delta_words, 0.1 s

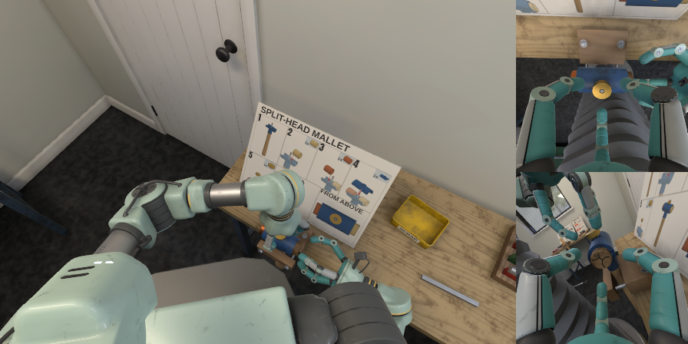R 78 853 222, -84 1 54, 28 86 42, 69, tips 0 -43 147, 37 21 146, -37 21 146. L 9 794 267, 0 100 0, 100 0 -3, 60, tips 0 38 147, 33 -19 147, -33 -19 147. Base. Camera 964, -5 87 49, 100 6 0

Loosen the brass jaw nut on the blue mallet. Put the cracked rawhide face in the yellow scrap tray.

R left 1 up 2 open 1t500500500i500500500m500500500 L up 2 away 1 ccw 12 open 1i500500500m500500500 B500500500
